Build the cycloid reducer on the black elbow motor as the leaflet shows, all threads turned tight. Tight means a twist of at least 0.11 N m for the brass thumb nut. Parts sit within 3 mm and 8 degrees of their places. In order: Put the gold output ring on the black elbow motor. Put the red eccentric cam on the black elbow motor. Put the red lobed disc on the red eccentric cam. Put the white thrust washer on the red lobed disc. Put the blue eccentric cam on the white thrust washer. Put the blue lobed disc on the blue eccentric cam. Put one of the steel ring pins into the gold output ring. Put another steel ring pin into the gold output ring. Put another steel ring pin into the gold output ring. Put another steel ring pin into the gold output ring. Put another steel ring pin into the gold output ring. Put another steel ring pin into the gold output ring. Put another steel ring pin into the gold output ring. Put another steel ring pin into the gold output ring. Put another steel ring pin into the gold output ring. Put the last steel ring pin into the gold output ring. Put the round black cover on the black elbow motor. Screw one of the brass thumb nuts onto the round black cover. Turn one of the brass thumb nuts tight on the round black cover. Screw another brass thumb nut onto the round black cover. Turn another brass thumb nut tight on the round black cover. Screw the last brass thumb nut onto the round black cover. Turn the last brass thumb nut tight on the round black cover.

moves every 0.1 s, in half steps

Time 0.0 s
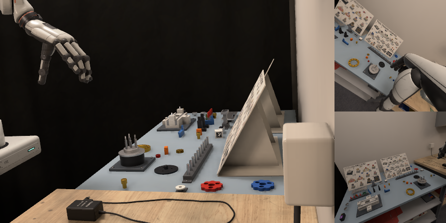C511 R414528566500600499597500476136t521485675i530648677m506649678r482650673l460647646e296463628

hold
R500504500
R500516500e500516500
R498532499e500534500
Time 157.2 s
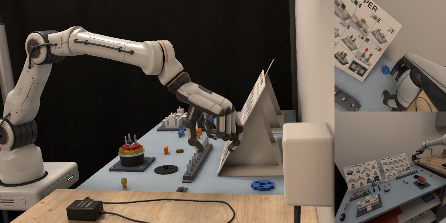C511 R529580504500600501597500477039t521525669i521609670m509562605r486557594l470555585e408505560

R592518478497516497500
R584516482498514495500
R577518483497512497500
R565522484497510497500
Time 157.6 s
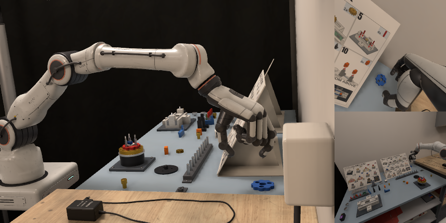C511 R548584500501600500594500467039t521525669i521609670m509562605r486557594l470555585e423523555

R556526485497510497500
R540538489497510497500
R521550496499510497500
R509536499
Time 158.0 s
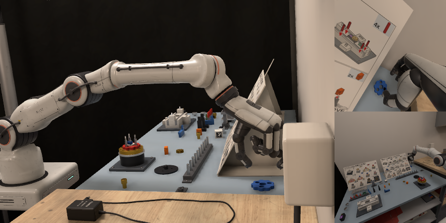C511 R557593498501600500592499460039t521525669i521609670m509562605r486557594l470555585e431537553

hold
hold
hold
hold
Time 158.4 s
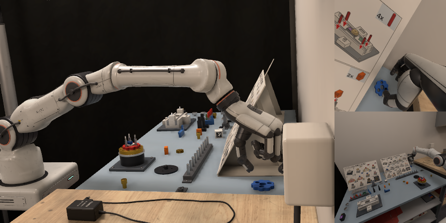C511 R557594498502600499591498459039t521525669i521609670m509562605r486557594l470555585e432537553

hold
R496498500
hold
hold
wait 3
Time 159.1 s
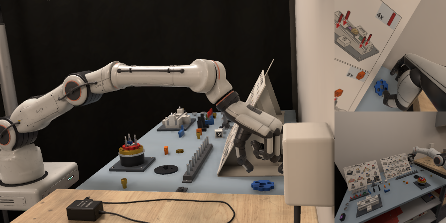C511 R557594498502600499591498459039t521525669i521609670m509562605r486557594l470555585e431537553

Re502488501
R497500501e502476501
Re502470501
Re502472501
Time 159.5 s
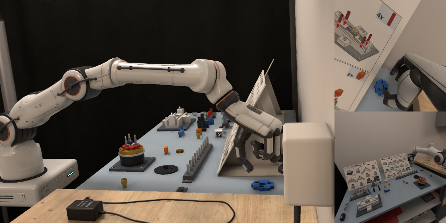C511 R557594498502600499591498459039t521525669i521609670m509562605r486557594l470555585e431532554

Re502468501
Re502466501
Re502466501
Re503466499
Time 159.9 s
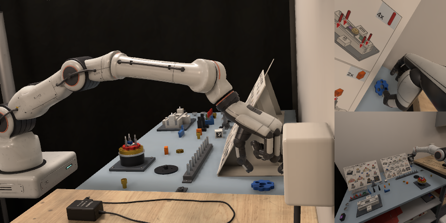C511 R557595498502600499591498459039t521525669i521609670m509562605r486557594l470555585e431525553

Re504468500
R497498501e504470500
R497498501e504474500
Re504478500
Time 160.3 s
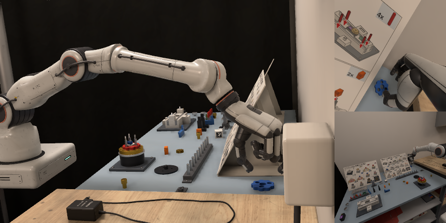C511 R557594498502600499591498459039t521525669i521609670m509562605r486557594l470555585e432518553

Re503484499
R497496501
Re502494501
hold
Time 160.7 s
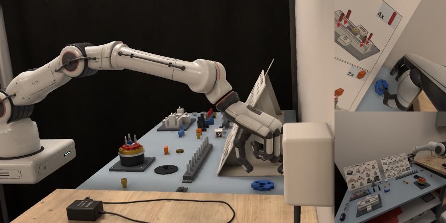C511 R557595498502600499591498459039t521525669i521609670m509562605r486557594l470555585e432515553

hold
hold
hold
hold
R500494500
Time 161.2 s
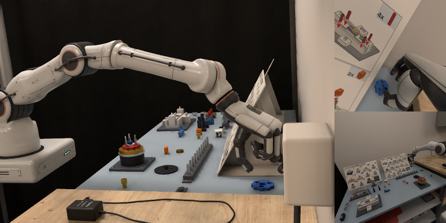C511 R557594498502600499591498459039t521525669i521609670m509562605r486557594l470555585e432514553

R500494500497502501500
R500496500
hold
hold
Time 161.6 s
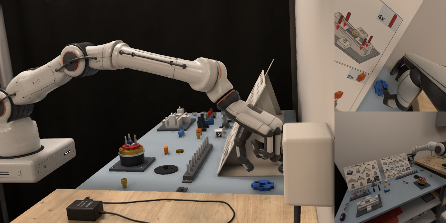C511 R558594498501600498591498458039t521525669i521609670m509562605r486557594l470555585e433515553

hold
R492510508
R489526515501498498500
R489538515
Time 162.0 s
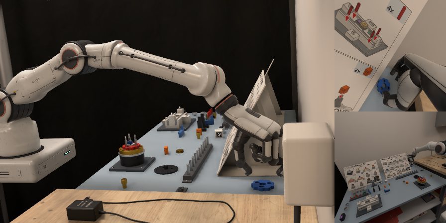C511 R556598499502600499591497459039t521525669i521609670m509562605r486557594l470555585e432513554

R493542510
R495536507
R497526503
R498510499
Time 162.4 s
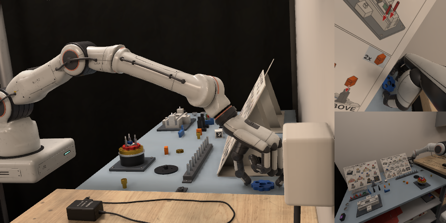C511 R556604500502600499591497459040t521524668i521609670m509562605r486557594l470555585e432514554

hold
hold
R497508501t501505492i501495491
R497510501t501505491
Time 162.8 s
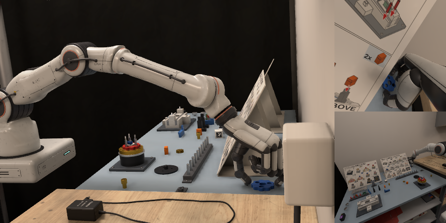C511 R556606500502600499591498459035t522527664i522605665m509562605r486557594l470555585e433514554

R500510500t501505491i501496491
R500502500t501504493i501496494
R497500501t499499501i501495495
R497502501
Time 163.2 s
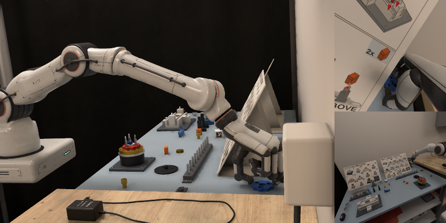C511 R556607500502600499591498459030t522530658i523600657m509562605r486557594l470555585e433515554

Rt500502501i500499500m500500499r500500499l500500499
Rt501507498i500498501m500500496r500500496l501501497
Ri500497500m500499495l501501496
Rt502505495i501496498m500500495r500500496
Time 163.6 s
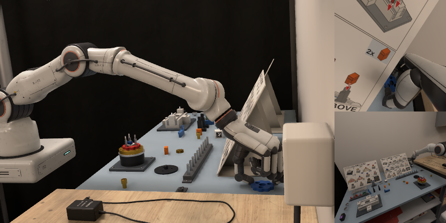C511 R556607500502600499591497459028t522532658i523600657m509562601r486557590l470556581e433515554

Rt501504496m500500496r500501497l500500497
Rr500501497
Rt500503499
hold
R497496501
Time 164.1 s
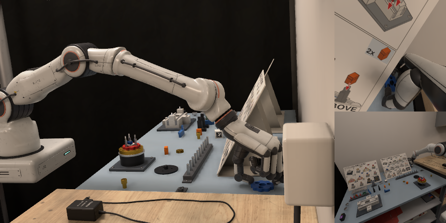C511 R556607500502600499591497459028t523531656i524600656m509562598r486558587l470556579e433515554

R497488501t500504499i501495498m500500498r499501498l500501498
R497474501500498500500
R498448499500494500500
R498422499500488500500t500506499i501494498m500500498r500501498l501500499
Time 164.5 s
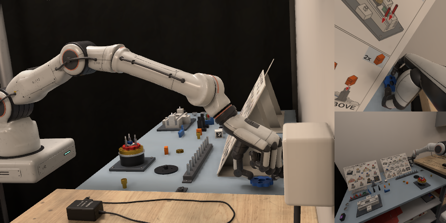C511 R556602500502600499592498461028t523531656i524599656m509562596r486558585l469557577e432513554

R498400499500482500500
R497390501500478500500t500507498i501492497m500501497r500501498l501501498
R497382501500476500500t500508498m500501497r500501498l500501498
R495382502502474501500
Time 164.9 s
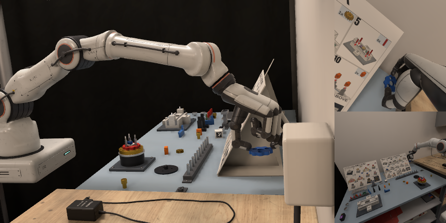C511 R556579500503600498597497476028t523531656i524599656m509563593r486559583l469558575e429509553

R488384508502474501500t500509498i501491497m500501497r500501497l500501498
R478390515502472501500
R462394527502470501500
R445406537504470502500m500500499r499501498l500500499
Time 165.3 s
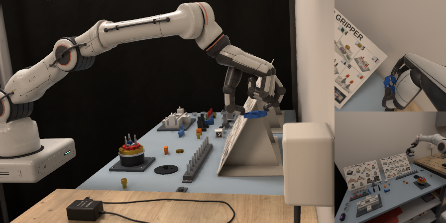C511 R552556503503600498600497497029t523531656i524599656m509564590r486560581l469559573e428508551

R432424547504472502500
R426444551502474501500
R418458559502474501500
R412466563503476503500
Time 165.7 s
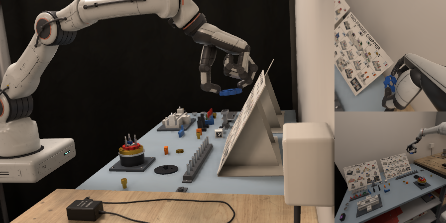C511 R537542514504600498598496517029t522531656i524599656m509564590r485561579l468559573e414487557

R408472567503476503500
R407474569503476503500
R405474568503474503500i502491496
R406476566502474505500
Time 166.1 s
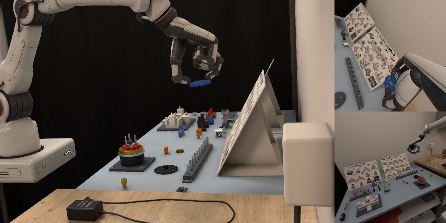C511 R517537528504600499594496535029t522531656i524599656m509564590r485561579l468559573e397472566

R407476565502476505500
R406476566503476503500
R405476568503476503500
R406476566502476505500
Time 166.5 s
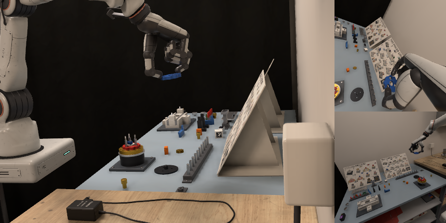C511 R497532543505600499586497551029t522531657i524598655m509564590r485561579l468559573e381463576

R406476566502474505500
R406476566502474505500
R406482566502474505500
R406492566502472505500
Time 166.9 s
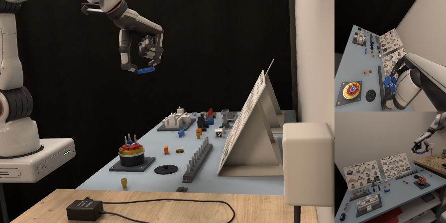C511 R477527557504600499575497566029t522531657i524598655m509564590r485561579l468559573e366460585

R412518563502468505500
R421548558502464505500
R441578542504464506500
R460600527504466506500
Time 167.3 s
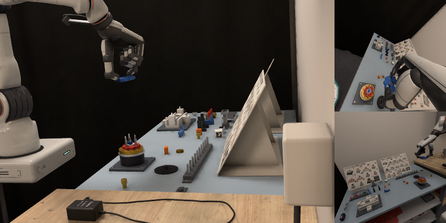C511 R461537569503600500556498583029t522531657i524598655m509564589r485561579l468559573e357459590

R482610512502470505500
R494614504501474503500
R497614501501476503500
R498614499502476501500
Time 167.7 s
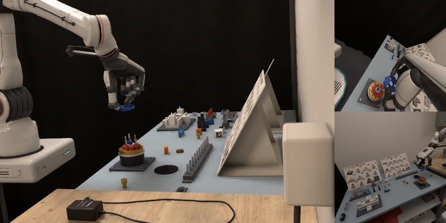C511 R459561571501600501538499593029t522531657i524598655m509564589r485561579l468559573e367460585

R498598499500480500500
R497576501500486500500
R497546501501492498500
hold
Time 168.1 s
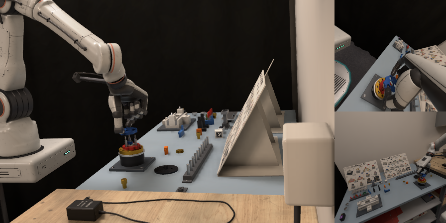C511 R459579571500600502526498596029t522531657i524598655m509564590r485561579l468559573e378462579

hold
R498496499498500499500
hold
R499500502
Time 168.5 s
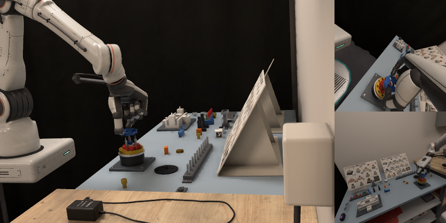C511 R459579571501600501526499597029t522531657i524598655m509564589r485561579l468559573e378462579

R500502504499504502500
R502506505497506501500
R501514503
R497522501
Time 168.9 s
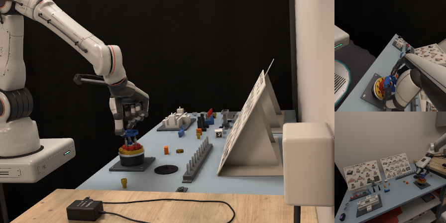C511 R459581572500600500529500596029t522531657i524598655m509564589r485561579l468559573e378462579

R498526499
R498522499
hold
R498502499
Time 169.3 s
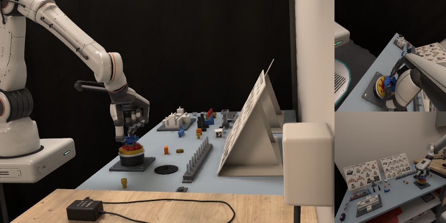C511 R459586572500600500529500596029t522531657i524598655m509564589r485561579l468559573e380463578

hold
hold
R497498501
R495500502
hold
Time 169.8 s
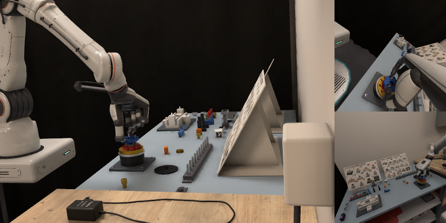C511 R459586572500600500529500596029t522531657i524598655m509564589r485561579l468559573e380463578

R498502499
R498504499
R498504499
R497502501
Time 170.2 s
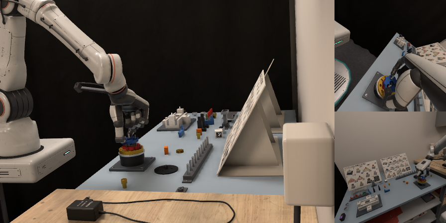C511 R459587572500600500529500596029t522531657i524598655m509564589r485561579l468559573e380463578

hold
hold
R498506499
R500512500
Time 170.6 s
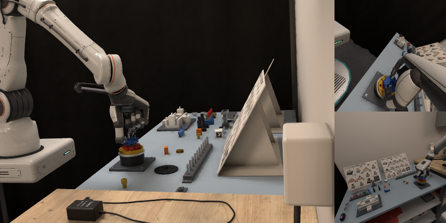C511 R459587572500600500529500596029t522531657i524598655m509564589r485561579l468559573e381463578

R500510500
hold
hold
Rt501506498i501495498
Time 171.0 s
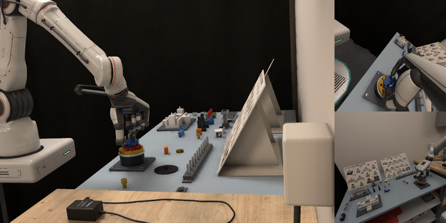C511 R459588572500600500529500596029t522530657i524598655m509564589r485561579l468559573e381463577

R498498499t500501500i500499500
R498496499t500499501i500501500
R498494499t497498504i500502501
R498492499t501497505i499503503
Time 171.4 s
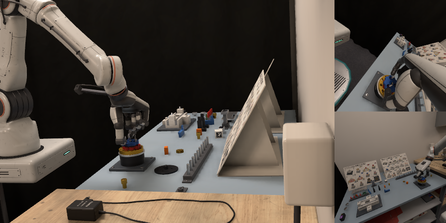C511 R459588572500600500529500596031t521529659i524599655m509564589r485561579l468559573e381463578

R500492500t496497506i498504506m500500501r500500501l500500501
R500490500t498500501i498504507m500499507r501496504l500500504
R497484501t497501500i499503505m500497510r500497509l501497507
R497470501t502501499m500498511r500498507l501498504
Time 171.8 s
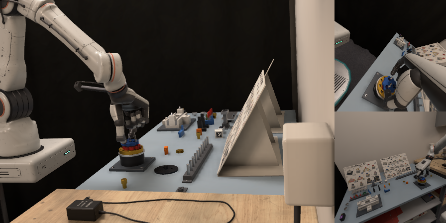C511 R459585572500600500529500596033t519528662i522604663m509562598r486557586l469557578e380463578

R498458499m500500508r500500504l502498506
R498452499m500501506r500500503l502498504
R498456499r500500503l501498504
R500472500r500500503l500500503
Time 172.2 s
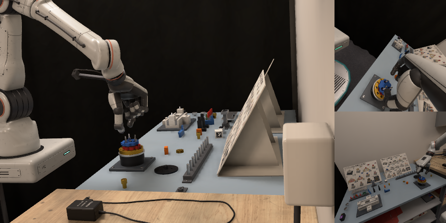C511 R459575572501600500529500596034t521528662i522605663m509562605r486557590l470555583e375461581

Ri499501500r500500503l500500502
Rr500500503
hold
hold
Rr500500501
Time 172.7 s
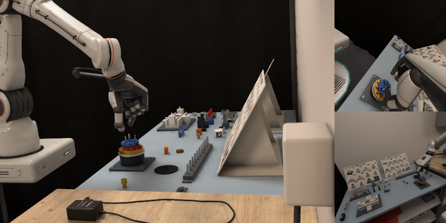C511 R459575572500600500529500596034t521528662i522605663m509562605r486557593l470555584e375461581

R498490499
R498472499
R498466499
hold
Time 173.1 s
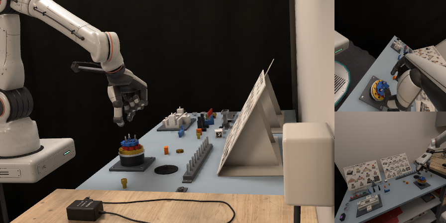C511 R459570572501600500529500596034t521528662i522605663m509562605r486557594l470555584e373461582

hold
hold
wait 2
Rt501496504i500504505m499499506
Rt504483512i503519513m498504529
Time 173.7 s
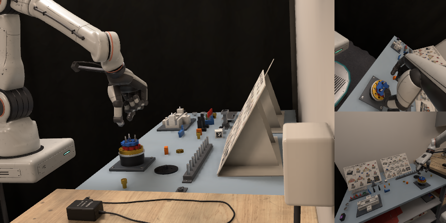C511 R459571572500600500529500596036t521527662i521607664m509562606r486557594l470555584e373461582

Rt502471514i507533514m498534559
Rt497469510i507531508m500567562
Rt496474502i508519502m502580541
Rt502486499i506506500
